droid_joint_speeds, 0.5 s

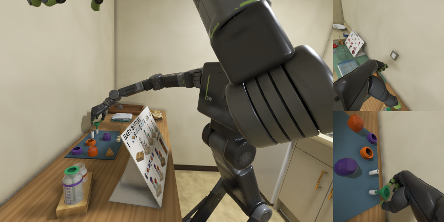R joints 72 59 -97 49 124 -28 -71, 579 -562 910, 21 -32 -92, 83 55 0, 30, tips 15 15 125, 15 78 126, 6 43 74, -10 40 66, -22 39 59. L joints 87 35 -35 102 49 -103 107, 546 188 1405, 54 -61 -58, -69 -71 12, 96, tips 15 12 123, 21 -106 124, 4 -106 125, -13 -107 122, -28 -104 102. Torso joints 390. Base. Camera 474 530 1300, -33 -91 -26, -94 32 9

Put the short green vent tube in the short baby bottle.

[-0.04, -0.02, 0.08, -0.06, 0.07, -0.07, -0.15, 0.92, -0.001, 0.009, -0.001, 0.000, -0.013, 0.000, 0.000, 0.000, 0.000, 0.000, 0.000, 0.000, 0.000, 0.000, 0.000, 0.00, 0.00, 0.00, 0.00, 0.00, 0.00, 0.00, 0.00, 0.000, 0.000, 0.000, 0.000, 0.000, 0.000, 0.000, 0.000, 0.000, 0.000, 0.000, 0.000, 0.000, 0.000, 0.000, 0.000, 0.000, 0.000, 0.000]
